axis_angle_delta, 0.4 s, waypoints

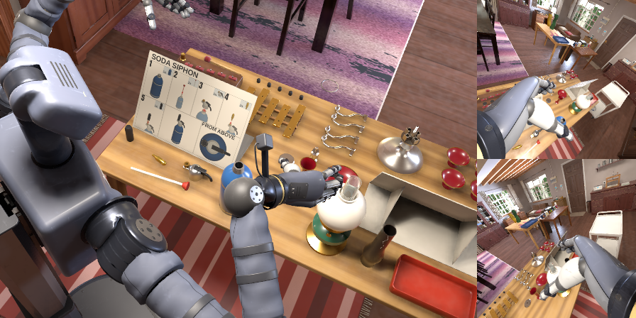R 451 -312 587, 70 44 -57, 58 -81 9, 96, tips 15 -12 123, 21 106 124, 4 106 125, -13 107 122, -28 104 102. L 457 189 652, 1 -83 -56, -99 -9 11, 96, tips 15 12 123, 21 -106 124, 4 -102 125, -13 -105 122, -28 -104 102. Base. Camera -91 -606 1392, 43 40 -81, 75 -65 8

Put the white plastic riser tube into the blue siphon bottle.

right position: 0.0 0.0 0.0; rotation: -0.44 0.89 -0.11 0.1
left position: 0.0 0.0 0.0; gripper: 7.2; index: -0.5 0.0 0.0; middle: 0.2 5.8 -5.0; ring: 0.2 6.5 -5.5; little: 0.7 6.6 -3.8
base: 0.0 0.0 0.0
